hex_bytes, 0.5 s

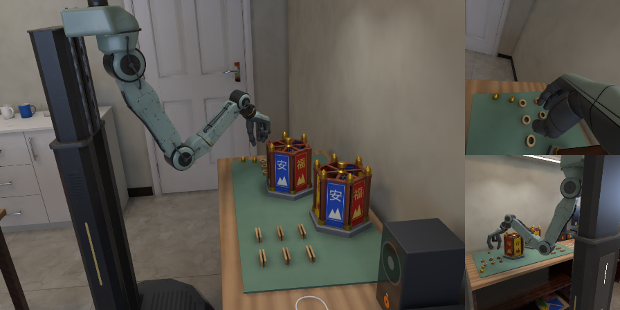R 75 612 1652, 2 100 3, 65 -4 76, 34, tips 20 29 149, 30 82 150, 8 83 150, -13 49 80. Base. Camera 774, -3 38 92, 100 7 0

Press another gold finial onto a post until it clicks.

B11A7AB5E7EC813581B37800800800800800800800800800800800800800800800
